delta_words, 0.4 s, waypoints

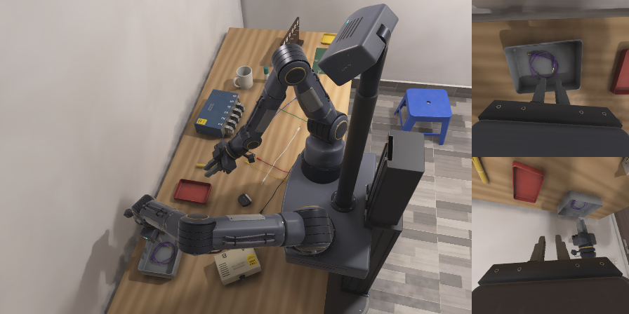R -242 1120 766, -76 63 -15, 20 0 -98, 20. L -435 1249 575, -7 100 0, 36 2 93, 18. Base. Camera 1372, -10 80 59, 99 12 0

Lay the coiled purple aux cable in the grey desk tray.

R right 0 L right 25 up 80 near 22 ccw 4 tipright 4 open 26 B500500500
